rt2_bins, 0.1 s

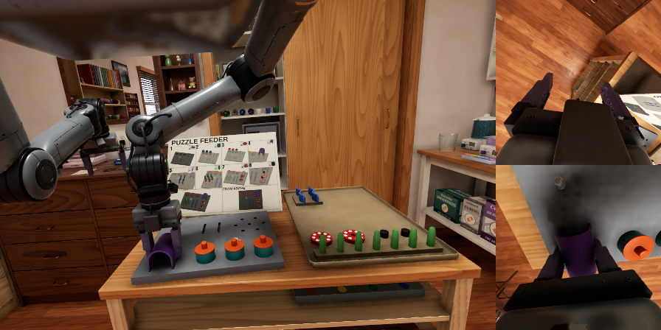R 228 78 41, 0 0 -100, -2 -100 0, 55. L 543 326 193, 28 8 -96, 30 -95 1, 94. Base. Camera -300 -103 361, 97 -6 -23, -8 -99 -8

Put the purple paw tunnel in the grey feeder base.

0 128 128 126 128 128 128 133 128 128 128 128 128 128 0 128 128 128
